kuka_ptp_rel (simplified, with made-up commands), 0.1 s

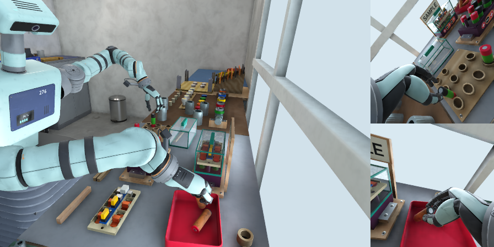R joints 86 52 -60 67 -131 58 -127, 753 -190 67, 17 47 -87, 94 -34 0, 13, tips 13 26 105, 20 52 105, 5 52 104. L joints 70 106 -52 133 94 -62 64, 467 305 94, 0 0 -100, -98 18 0, 26, tips 12 -20 105, 20 -58 106, 5 -59 105. Torso joints 160. Base. Camera 784 -607 426, -16 91 -38, 98 19 5

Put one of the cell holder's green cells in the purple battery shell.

R: PTP_REL {A1 -0.74, A2 0.48, A3 0.14, A4 0.24, A5 0.29, A6 -0.63, A7 -0.18}
R: GRIP(0.4)
R: SET_index({index_x 0.2, index_y 1.0, index_z -0.1})
L: PTP_REL {A1 0.00, A2 -0.06, A3 -0.01, A4 -0.06, A5 0.00, A6 -0.03, A7 -0.01}
L: GRIP(25.7)
